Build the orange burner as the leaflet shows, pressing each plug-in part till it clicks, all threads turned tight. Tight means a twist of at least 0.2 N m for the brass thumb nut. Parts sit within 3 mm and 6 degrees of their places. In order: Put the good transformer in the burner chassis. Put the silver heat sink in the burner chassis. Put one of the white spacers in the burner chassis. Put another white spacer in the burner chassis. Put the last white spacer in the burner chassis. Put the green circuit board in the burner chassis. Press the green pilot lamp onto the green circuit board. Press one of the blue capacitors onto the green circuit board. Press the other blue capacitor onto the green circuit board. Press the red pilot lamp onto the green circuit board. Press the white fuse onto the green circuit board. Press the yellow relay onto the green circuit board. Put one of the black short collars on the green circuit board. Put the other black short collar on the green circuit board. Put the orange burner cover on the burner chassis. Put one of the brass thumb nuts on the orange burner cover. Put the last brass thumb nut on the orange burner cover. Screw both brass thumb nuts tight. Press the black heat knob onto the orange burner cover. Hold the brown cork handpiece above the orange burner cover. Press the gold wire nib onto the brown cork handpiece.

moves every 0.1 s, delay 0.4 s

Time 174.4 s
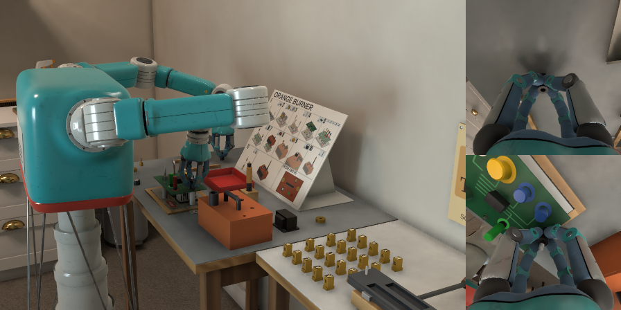C518 R472644631487599505543510411010t500489623i512500623m500512623r488500623e509573565 L489654736500600500586500448006t500506621i507500621m500486622r487500622e419581746

R510469481499508498500 L477480454500514500500t499481486i472497476m498537468r536498468
R516469472499513498500t500495501m500506501 L477480454500514500500t499481486i472497476m498537468r535498468
R519476466499515498500 L477481453499514500500t499481486i472497476m498537468r535497469
R522483463498517497500e494484457 L477481453499514500500t499482486i472497476m498537468r535497469
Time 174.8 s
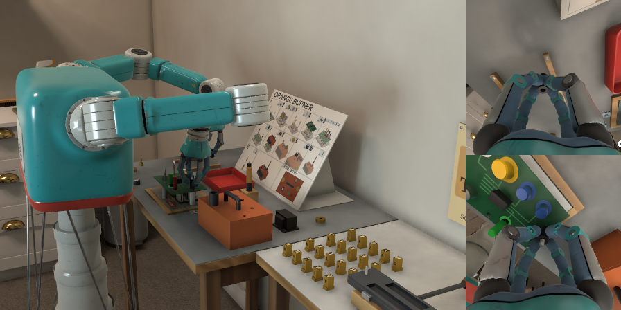C518 R472639630487599506542511410020t500483622i516500622m500517622r484500622e509569562 L480646717500600500573500432006t500506621i507500621m500486622r487500622e417575747

R523488461497518497500e491486457 L477482454500514501500t499482487i472497477m498537468r535497469
R523492461497518498500e489490457 L477483454500514501500t499482487i472497477m497537468r535497469
R524495460498518498500 L476484453500514500500t499482487i472497477m497537468r535497468
R524497460497518497500 L478485457500513500500t499482487i473497477m497537468r535497468
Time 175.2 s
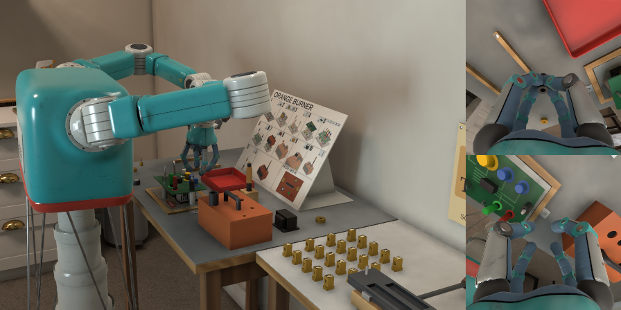C518 R480628618491599506524508403034t500476623i524500623m500524623r476500623e508561545 L471637696501600500557500418006t500506621i507500621m500486622r487500622e420570745

R524500460497518498500 L481488462500511501500t499482487i473497477m497537468r535497468
R522503464497517498500 L486494472500508500500t499482488i473497477m497536468r535497469
R519505468497514498500 L492503484500505500500t499483488i473496477m497536468r535497469
R513506478498510499500 L496506493t499483488i473496478m497537468r535497469
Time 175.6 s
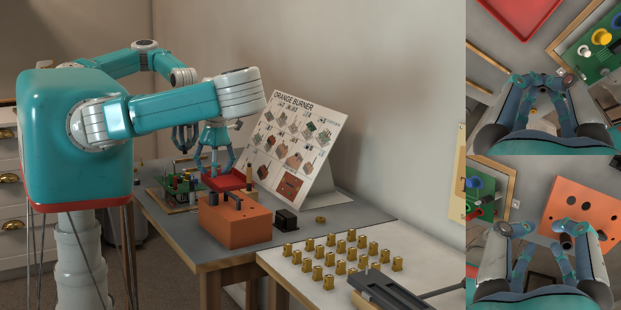C518 R492625601496600505496504400035t500476623i524500623m500524623r476500623e502558525 L461630676501600500538500408006t500506621i507500621m500486622r487500622e429566738

R507509489499505500500 L498503498499501500500t499482488i473496478m497536469r535497469
R502508496 Lt499482488i473496478m497536469r535497469
Lt499483488i473496478m497536469r535497469
R499500500500500499500 Lt499483487i473496478m497536468r535497468
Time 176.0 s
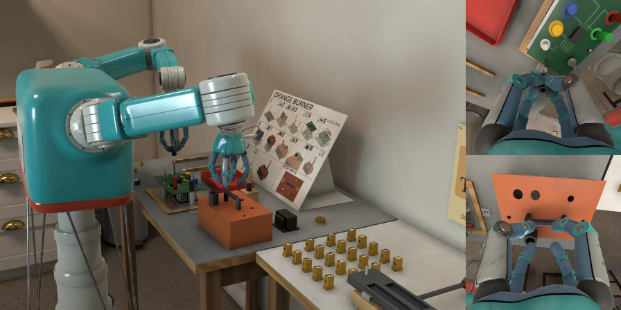C518 R501627585500600501473501404035t500476623i524500623m500524623r476500623e497559513 L456629665500600500528500404006t500506621i507500621m500487622r487500622e434566732

Lt499483487i474496478m497536468r535497468
Lt499483488i474496479m497536468r535497468
R499502501t500505500i495500500m500495500r505500500 L500499499501500502500t499483488i474496478m497536468r535497468
R500507503500499500500 L502500498502500506500t498483489i474496479m497536469r535496468
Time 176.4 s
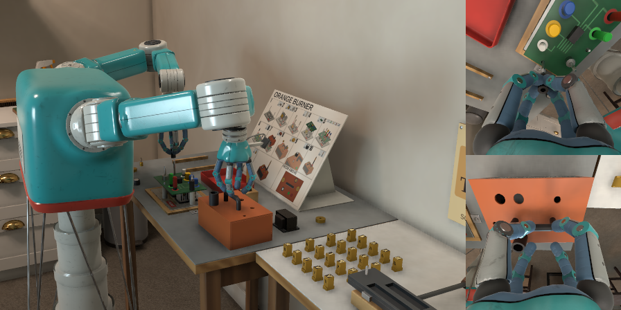C518 R502630584500600500470500404035t500476623i524500623m500524623r476500623e497560513 L456630665500600500527500404006t500506621i507500621m500487622r487500622e433567733

R500510503500498500500t500505500m500494500 L502501498502500506500t498483489i474496479m497536469r535496468
R500509502t500505500i495500500m500494500r505500500 L501503499501500503500t498483489i474496479m497536468r535496468
R499505501t500505500i495500500m500494500r505500500 L499503499501500501500t498483488i474496479m497537467r535496467
Rt500505500i495500500m500494500r505500500 L499503499t498483488i474495479m496536467r535496467
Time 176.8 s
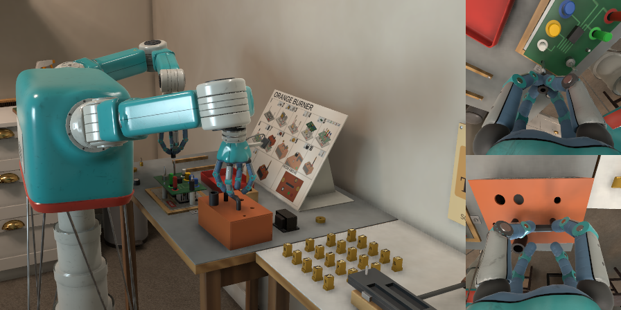C518 R502632584500600500471500404029t500479623i522500623m500522623r478500623e498561514 L456630665496600501527502404006t500506621i507500621m500487622r487500622e435567731

Rt500505500i495500500m500494500r505500500 L499503500t498483488i474495480m496536468r535496468
Rt500499500i495500500m500499499r505500500 L499503500t498483488i475495480m496536468r535496468
Rt500506497i492500496m500490495r508500496 L499503500t498484488i475495480m496536468r535496468
Rt500516490i479500486m500476484r522500486 L500503499t498484489i475495480m496536468r535496468
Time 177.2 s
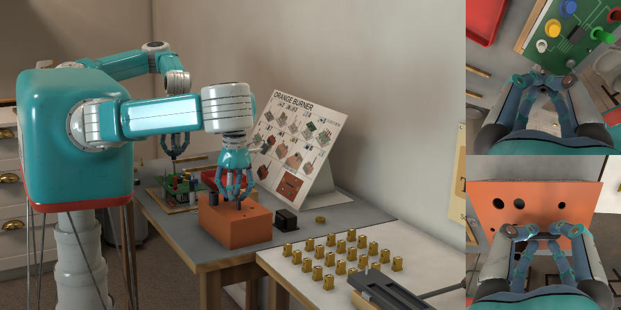C518 R502635585500600500472500404019t500484623i517500623m500517624r483500623e499563515 L456632664493600502527504404006t500506621i507500621m500487622r487500622e436568730

Rt500525483i468500474m500465473r532500474 L500502499t498484489i475495480m496536468r535496468
Rt500525482i467500472m500464470r533500472 Lt498484489i475495480m496536468r535496467
Rt500522484m500465472 L499499500t498484489i475495480m496536468r535496467
Lt498484489i475495480m496536468r535496467
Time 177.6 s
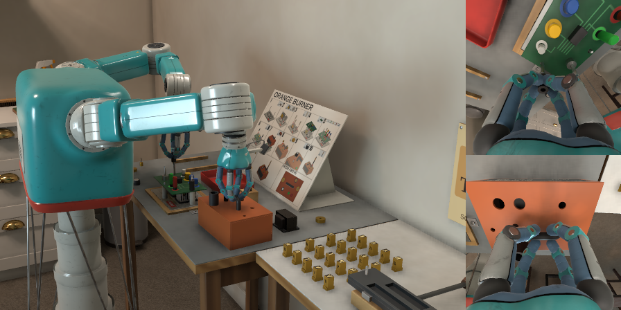C518 R502635585500600500472500404016t500486623i514500623m500515623r486500623e498563515 L456634664493600502527504404006t500506621i507500621m500487622r487500622e437569730

R499499499m500466472 Lt498484489i475495480m496536467r535496467
L499501500t498484490i475495481m496536468r535496468
L499507499t498484490i475495481m496536468r535496468e501503500
L499512499t498484489i475495481m496536468r535496467e502506499
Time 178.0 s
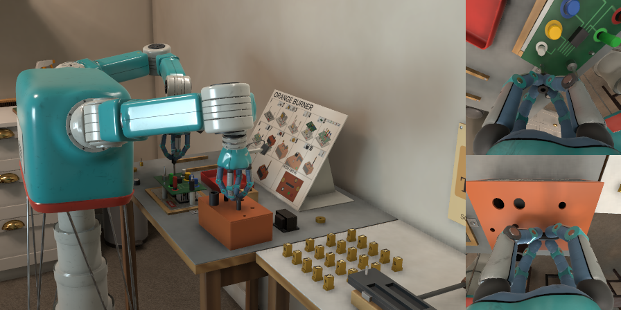C518 R502635585500600500472500404010t500489621i513500622m500513622r487500622e498563515 L457634664493600502527504404006t500506621i507500621m500487622r487500622e437570730

L500516500t498484489i475494481m496536468r535496467e502509498
L500515500t498484489i475494481m496536468r535496467
L499511500t498487491i479494484m495534471r533495470
L499507500t498492495i486493491m495529479r528495478
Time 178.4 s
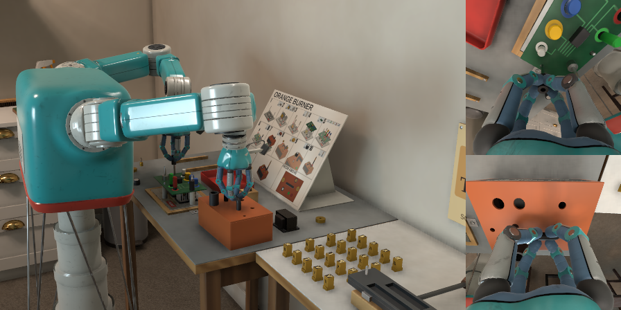C518 R502635585500600500472500404010t500489621i513500622m500512622r487500622e498563514 L457637664493600502527504404007t500507622i507500621m500487622r487500622e437571730

L500503499t498492495i486493491m495529479r528494478
L500501499t498491495i485493491m495532475r531495475
Lt498491495i485493491m495533473r532495473
Lt498489493i481493487m495535469r534495469
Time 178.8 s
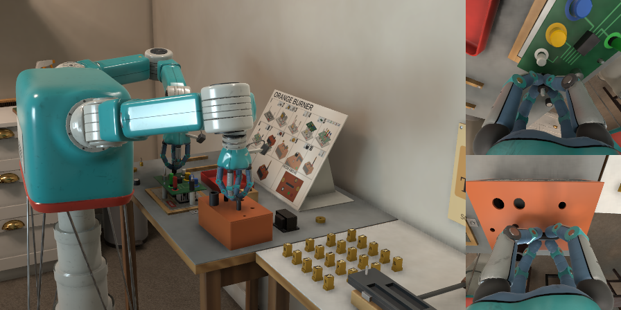C518 R502635585500600500472500404010t500489621i513500622m500512622r487500622e498563514 L457643664493600502527504404007t500507622i507500621m500487622r487500622e438574730

Lt498486491i478494484m496536468r536496466
Lt498483489i475494481m496537466r537496465
R499494500 Lt499492495i486498492m498522486r522498485
R499485500 L499498499t500501500i500500501m500501500r501500500
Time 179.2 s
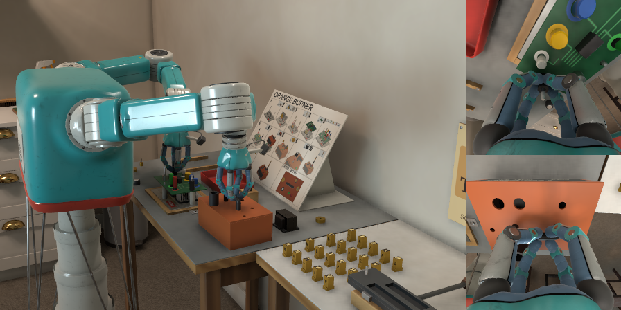C518 R502635585500600500472500404010t500489621i513500622m500512622r487500622e498563514 L457644664493600503527504404007t500508622i508500622m500487622r488500622e438575729

R500475500t500521486r533500472e495487498 Lt500502500i502500500m500499500r499500500
R500469499e493483498 Lt500503500i503500500m500498500r498500500
R499477499e495489498 L499493501t500504500i504500499m500497499r497500499
R499494500 L499483502t500510500i510500500m500493499r492500499
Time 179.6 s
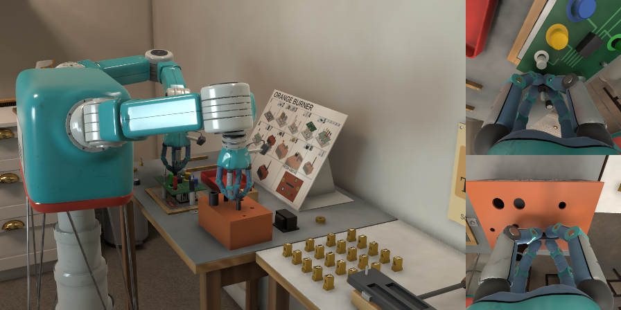C518 R502634585500600500472500404010t500489621i513500622m500512622r487500622e498562514 L457644664493600502527504404007t500507622i508500622m500486622r487500622e438574729

R499504500 L497475510500500499500t500518501i518500501m500482500r482500500
L494470522499500498500t500516501i517500501m500486501r486500501
L491475534499501498500t500511501i512500501m500492501r492500501
L490490542499501497500
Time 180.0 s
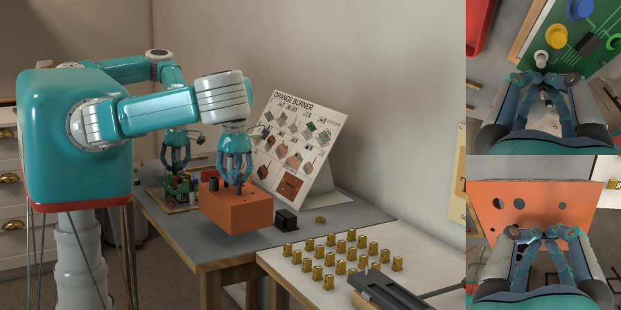C518 R502624585500600500472500404010t500489621i513500622m500512622r487500622e496557513 L457642664493600502527504404015t500511622i511500622m500483622r484500622e437572730

L490507543499501497500
L490520541499501497500
L492527533i501500500e471511518
L495529522500501499500
